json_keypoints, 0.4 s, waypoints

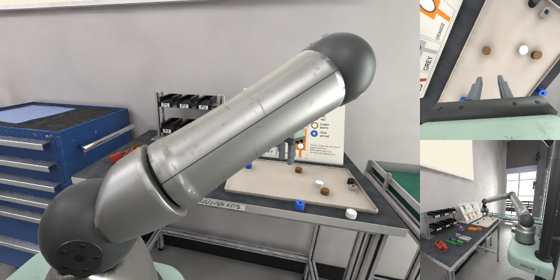R 573 -293 72, 7 -11 -99, -82 -58 0, 34. Base. Camera -149 -199 385, 91 22 -35, 24 -97 1
{"arm": {"points": [565.0, -280.8, 191.2, 595.7, -277.8, 72.1, 551.3, -309.1, 72.2]}, "base": [0.0, 0.0, 0.000]}

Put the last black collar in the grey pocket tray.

{"arm": {"points": [563.4, -428.0, 185.1, 596.8, -430.2, 66.8, 550.8, -459.0, 66.7]}, "base": [0.0, 0.1, 0.000]}
